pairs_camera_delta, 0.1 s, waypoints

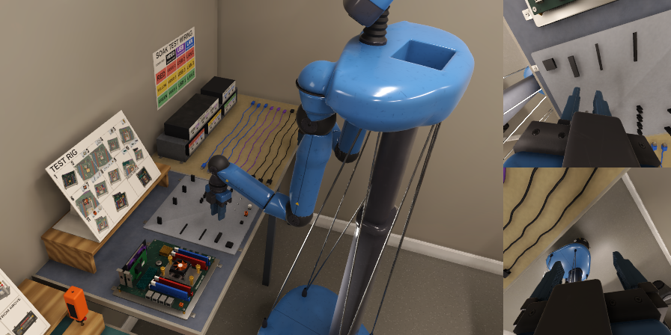R 269 -129 2080, -5 82 58, 77 -33 54, 94. L -127 175 1644, -5 82 58, -71 -44 56, 28. Base. Camera 1178, 5 -82 -58

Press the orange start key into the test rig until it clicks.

R: position x=+0 y=+0 z=+0 | L: position x=+62 y=-16 z=+53 rotation rx=+0.9 ry=-12.4 rz=-9.0 | base forward=+0 left=+0 turn_left=+0.0
